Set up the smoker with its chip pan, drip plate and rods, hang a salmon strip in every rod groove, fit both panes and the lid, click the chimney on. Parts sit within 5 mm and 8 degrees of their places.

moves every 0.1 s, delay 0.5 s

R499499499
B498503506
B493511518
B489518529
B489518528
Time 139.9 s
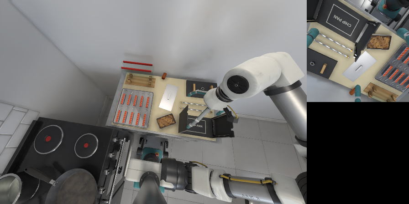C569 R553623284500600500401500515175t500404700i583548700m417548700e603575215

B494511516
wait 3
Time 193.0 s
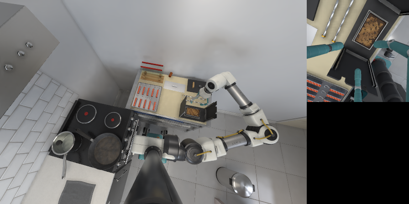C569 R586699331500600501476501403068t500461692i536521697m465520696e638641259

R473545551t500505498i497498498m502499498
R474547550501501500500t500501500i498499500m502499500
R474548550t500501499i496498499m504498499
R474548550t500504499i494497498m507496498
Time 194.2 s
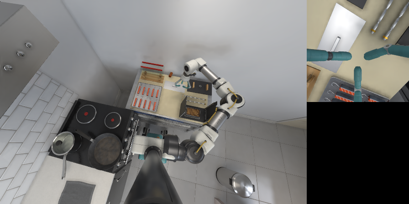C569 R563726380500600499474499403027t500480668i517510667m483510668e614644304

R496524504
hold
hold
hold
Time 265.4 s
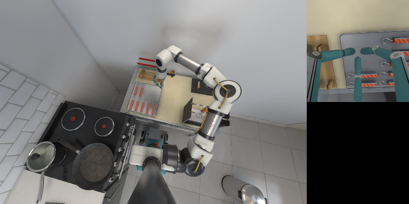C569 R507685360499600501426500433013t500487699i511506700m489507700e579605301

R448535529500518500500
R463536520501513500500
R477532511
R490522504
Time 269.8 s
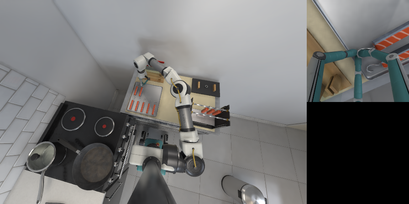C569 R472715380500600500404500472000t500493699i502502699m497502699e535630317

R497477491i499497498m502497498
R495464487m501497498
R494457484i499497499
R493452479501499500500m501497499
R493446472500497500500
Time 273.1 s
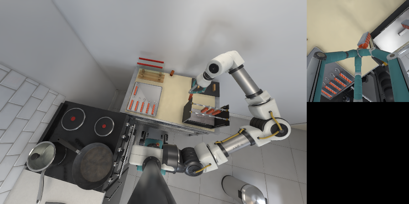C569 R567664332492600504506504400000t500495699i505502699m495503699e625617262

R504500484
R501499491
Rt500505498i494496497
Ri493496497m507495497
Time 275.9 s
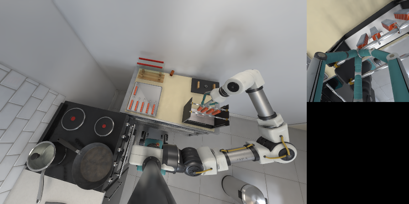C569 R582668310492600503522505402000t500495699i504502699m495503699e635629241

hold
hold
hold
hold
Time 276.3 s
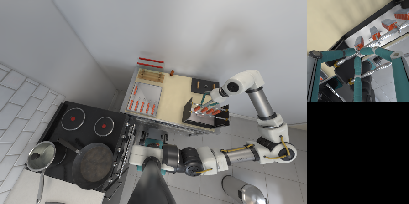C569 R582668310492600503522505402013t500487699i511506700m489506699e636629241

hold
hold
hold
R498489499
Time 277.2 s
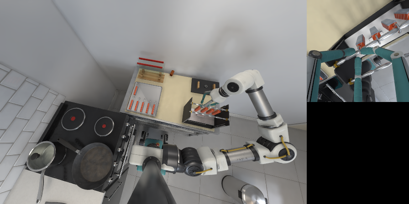C569 R583668310492600503522505402014t500487699i511507700m489507699e636629241

R440497534499518499500e474471547
R436500536499520500500e470471548
R435504536499520500500e467473548
R435508536499520500500
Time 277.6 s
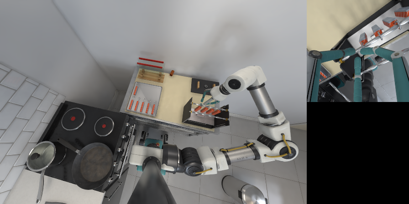C569 R580662312492600503519505402013t500487699i511506699m489506699e634625244

R436513536500521500500
R437516535500522500500
R438520535500522500500
R438522534499522499500e455490545
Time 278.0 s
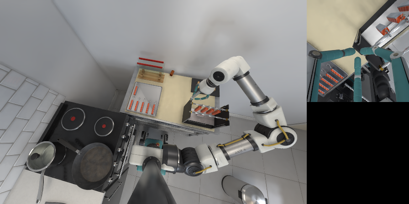C569 R563661322493600503501503400013t500487699i511506700m489506699e626615258

R438524535499521499500e452491543
R438525534500521499500
R439526534500521500500
R439526534500521500500
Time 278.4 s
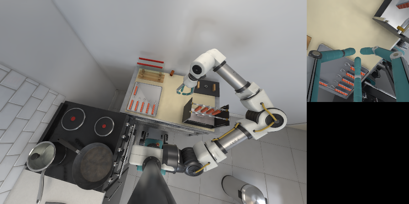C569 R544665333495600503478502402013t500487699i511506700m489506699e614608274

R440526534500521500500
R439526534500520500500
R439526534500520500500
R439526534500520500500
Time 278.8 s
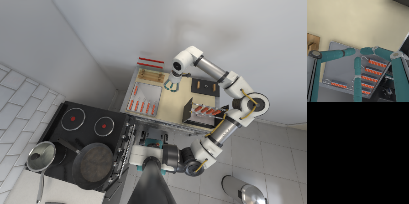C569 R526672344497600502456501410013t500487699i511506700m489506699e599605288

R440526534500521499500
R440526534500521499500
R439526534500521499500
R439526534500521500500
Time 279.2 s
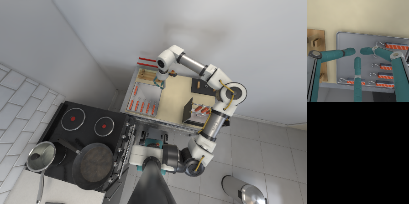C569 R508680355498600502437500422013t500487699i511506700m489506699e581606301

R439526534500521500500
R441526533500520500500
R445529530500519499500
R453533526500517499500
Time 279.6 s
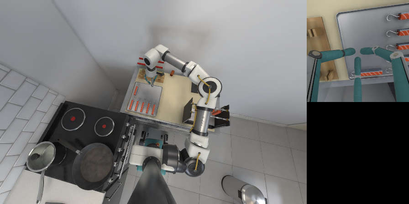C569 R490689366499600501422500438013t500487699i511506700m489506699e561611310

R466533518
R480529510501506500500
R491519504
hold
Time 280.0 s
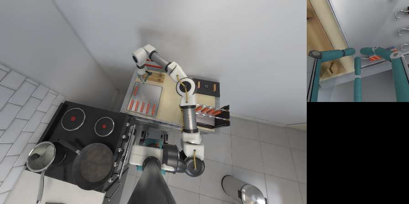C569 R472697377500600500410500457013t500487699i511506700m489506699e537621315

hold
hold
hold
hold
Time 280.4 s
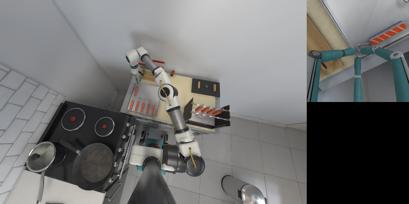C569 R460708384501600499404500470013t500487699i511506700m489506699e517636315

hold
R501499497
R502499497
hold
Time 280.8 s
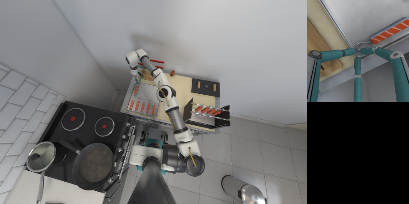C569 R459710384500600500404500471013t500487699i511506700m489506699e516638315

hold
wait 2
R501508498501501500500
R501518497
R501524497
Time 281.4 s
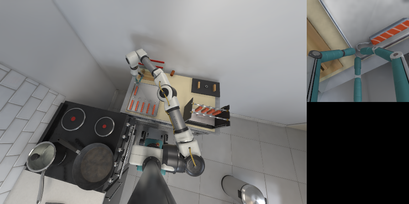C569 R460710384500600500404500471013t500487699i511506700m489506699e517637315

R501523497
R500516498
hold
hold
Rt500502501i497498500m501499501
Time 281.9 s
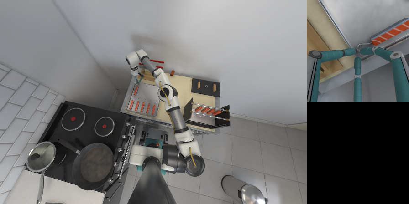C569 R460712384500600500404501472013t500487699i511506700m489506699e518637315

Rt500504501i495497500m503498501
Rt500505500m504498500
Rt500506500i495497500m505497500
Rt500506500i495497500m505497500
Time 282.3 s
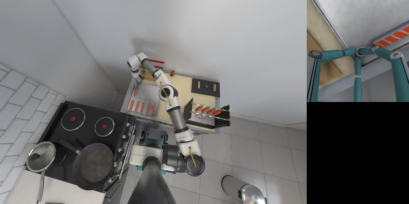C569 R460718384500600500404500472012t500487699i511506700m489506699e519640316

Rt500503499i496498498m503498499
Rt500505497i491495496m507496496
hold
Rt500507498i492495497m507496497
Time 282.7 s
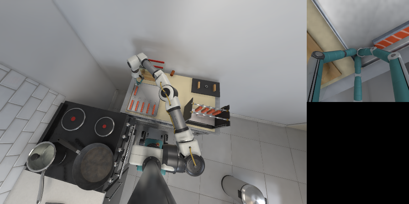C569 R460719384500600500404500472005t500490700i507504700m492505700e519640316

hold
hold
R499493497t500506498
R499486495
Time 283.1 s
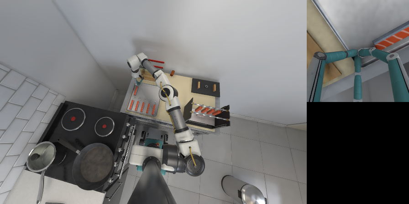C569 R460719384500600500404500472000t500494699i504503699m495503699e519640316

R499476493
R498468490
R497457485
R496449479
R494442472500499501500
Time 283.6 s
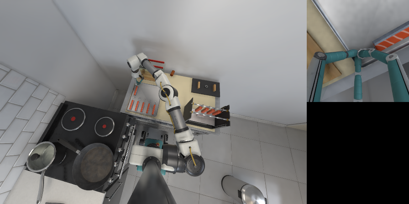C569 R460719384500600501404501472000t500494700i502503699m496503699e519640316

R494440467500497501500e512456491
R497441464500493500500
R503445462500490500500
R514451463500486500500t500505498i495496497m506497498
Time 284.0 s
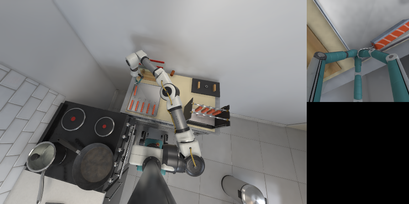C569 R459710382500600501404501472000t500494700i502503699m495503699e521634315

R526458465500483501500i494495497m506497498
R541467469500480501500i494495497
R553475472500478501500
R563482475501477501500m506497498
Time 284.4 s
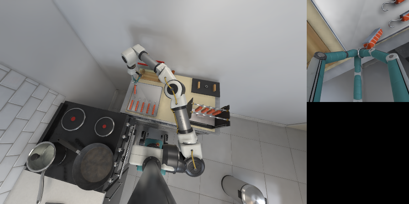C569 R458692373500600501405500469000t500494700i503503700m494502699e526620313

R568486477501477500500
R571489478501477500500
R572489478501476500500
R573490479500476500500
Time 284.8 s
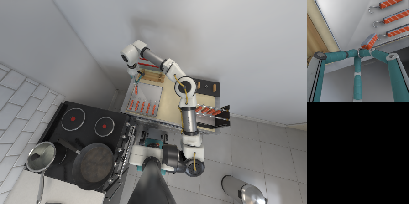C569 R464679362499600502411500454000t500494699i504503700m494503699e539607310

R573490479500477500500t500506498i493495497m507496497e570504474
R572490479500477500500e568506470
R572490479501477500500t500504499i495496498m505497498e565508467
R572491478501477500500e563512465
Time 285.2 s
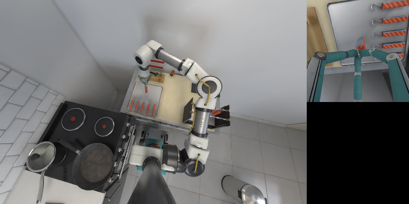C569 R484674355498600503425500434000t500495699i503503699m495503699e562603306

R572491479501477500500e560515463
R572490479501477500500e557517461
R572490479501476500500e554519459
R572490479501476500500e549519458
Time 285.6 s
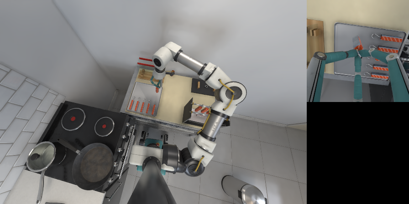C569 R507671349496600503444500417000t500495699i503503699m496503699e584603298

R571490479501476500500
R570491480501476500500
R567491481501476500500
R562491482501478500500
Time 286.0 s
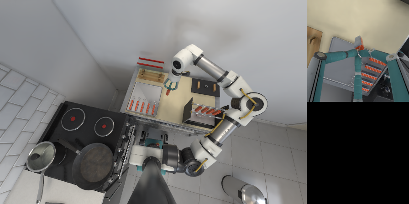C569 R529668343494600504466502406000t500494700i502503699m496503699e603607286

R556492482501480500500
R547494482501484500500t500505498
R536496481500487499500
R523498477500492499500
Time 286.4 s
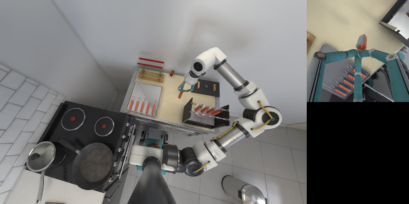C569 R551666337492600504492503400000t500494700i502503699m496503699e618613273

R511499474e512508476
R502500472e510506478
R495501473
R492501477
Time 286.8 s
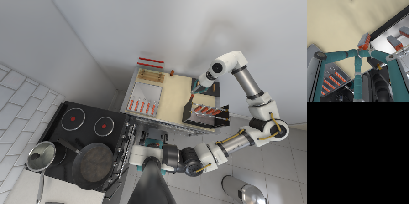C569 R570664332491600503514505401000t500494700i502503699m496503699e626619262

R492501481
R494500487
hold
hold
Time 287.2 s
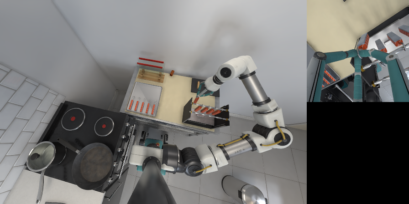C569 R575663325491600503521505402000t500494699i503503700m495503699e630622255

hold
hold
hold
R498499499
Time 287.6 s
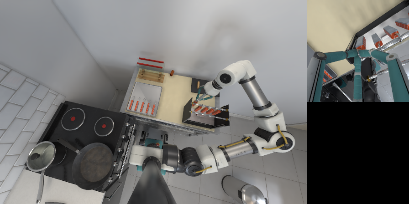C569 R574664319491600503521505402000t500494699i503503700m495503699e631623252

R497499500
hold
hold
hold
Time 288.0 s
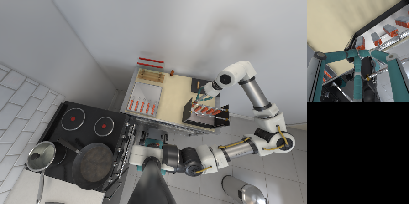C569 R574664318491600503521504402000t500494699i503503700m495503699e631623251

hold
R497499497
R497500496500499500500
R496502493
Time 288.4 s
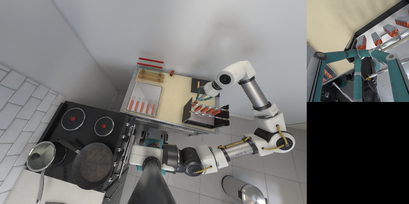C569 R573664318491600503521504402000t500494699i503503700m495503699e631623252

R496503491
R496504489
R495504488
R496504489
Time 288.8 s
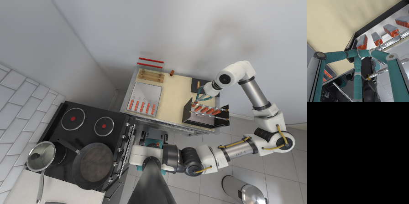C569 R573664318491600503521504402000t500494699i503503700m495503699e631623252

R496504491
R497503493
R497503495
Rt500502499i498498498m502499499
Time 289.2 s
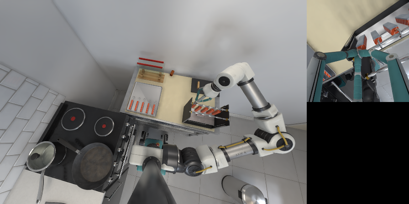C569 R572666316491600503522504402000t500494699i503503700m495503699e632624251

Rt500496500i505501500m497502500
Rt500493500i509503500m493504500
hold
Ri506503500
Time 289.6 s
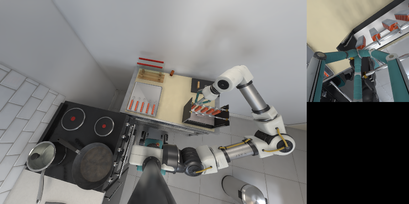C569 R571667313491600503522504402000t500494699i503503700m495503699e633625249

Ri502501500
hold
hold
hold
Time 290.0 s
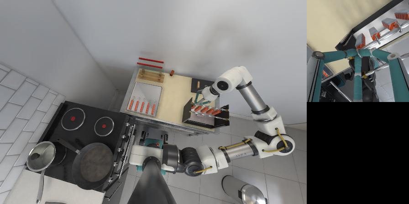C569 R571668313491600502522504402005t500490699i507504699m493504699e633626249

hold
hold
hold
hold
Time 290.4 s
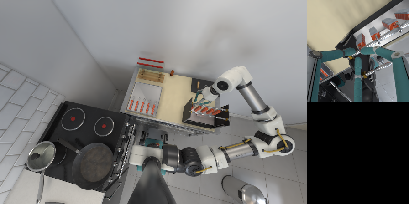C569 R571668313491600502522504402014t500487699i512507699m489507699e633626249

hold
hold
R498489499
R495480500501501499500t500501500i499500500
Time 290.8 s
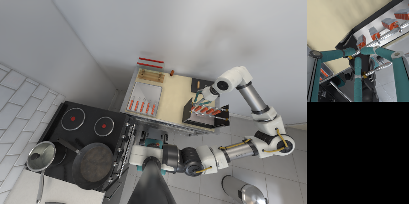C569 R571668313491600502522504402014t500487699i512507699m489507699e633626249

R485478503501506499500t500501500
R472482507500513499500t500501500e488480517
R460490512499519499500t500499500
R451496515499523499500t500499500
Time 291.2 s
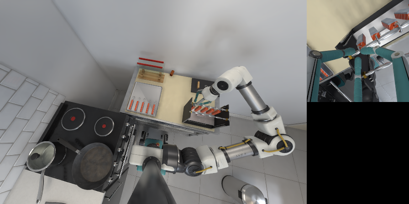C569 R571668313491600502522504402014t500487699i512507699m489507699e633626249

R446500517499525499500
R445503517499526499500
R445507517499527499500e472478535
R446512517499527500500e470480534
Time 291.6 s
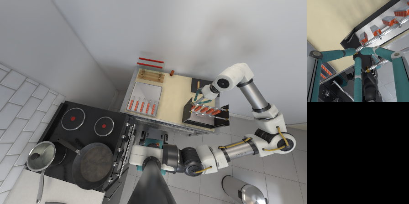C569 R568663314492600503517505402013t500488699i511507699m489507699e631622252

R449516516499527500500e471482531
R452520514499526500500
R455523513499526500500
R458526512499526499500
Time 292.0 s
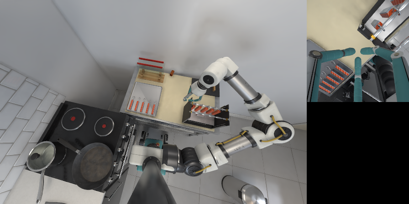C569 R553662319494600504491503400014t500487699i511507699m489507699e623614263

R459529512499526499500
R460532512499526499500
R461534512499526500500
R462537512499526500500
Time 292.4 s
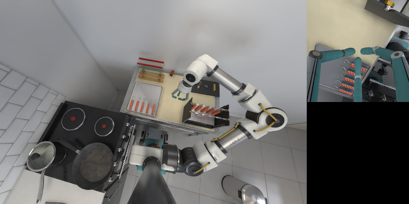C569 R538667324496600503463502407014t500487699i511507699m489507699e614607274

R462539512499527500500e469502527
R462540511499527500500e465502527
R461540511499527499500
R462541511499526499500
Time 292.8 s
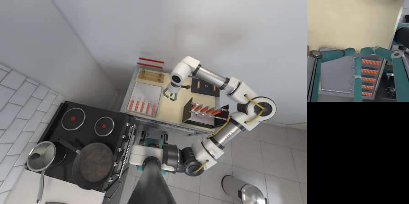C569 R525676328498600503439501421014t500487699i511507699m489507699e604604284

R466542510499524499500
R471543509499521500500
R480540506500514500500
R488534503
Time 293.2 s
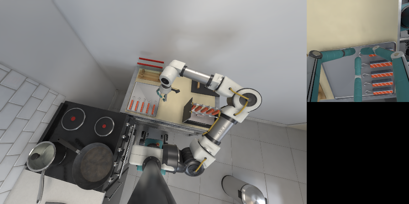C569 R514688332499600501419500441014t500487699i511507699m489507699e593604293

R494523500
R497512499
hold
hold
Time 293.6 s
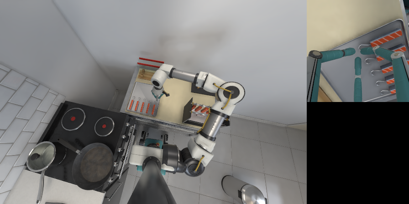C569 R504701335501600499406501465014t500487699i511507699m489507699e582607301

hold
R499509499
R500518499500500501500
R500524499
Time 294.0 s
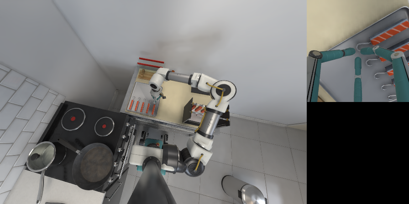C569 R501710336501600500404501471014t500487699i511507699m489507699e579610304

R500523499
R499516499
hold
hold
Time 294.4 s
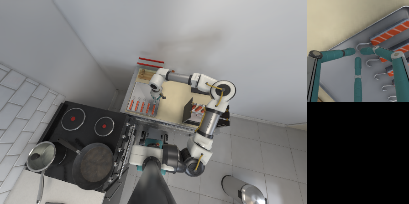C569 R501711337501600500404501471014t500487699i511507699m489507699e579611305

R499500499t500503500i498499500m502499500
Rt500505500i496498500m504498500
Rt500505500
Rt500499500i496497500m504498500
